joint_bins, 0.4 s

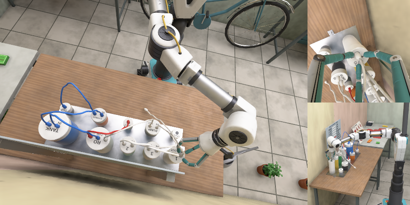R joints 89 7 -91 51 69 -95 113, 777 -131 202, 13 -33 -94, 34 -87 35, 30, tips 0 -21 199, 18 10 199, -19 11 199. Torso joints 368. Base. Camera 808 -358 909, -36 17 -92, 13 98 13

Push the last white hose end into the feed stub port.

130 122 130 125 129 124 131 44 128 128 128 128 128 128 128 128 128 128 128 128 128
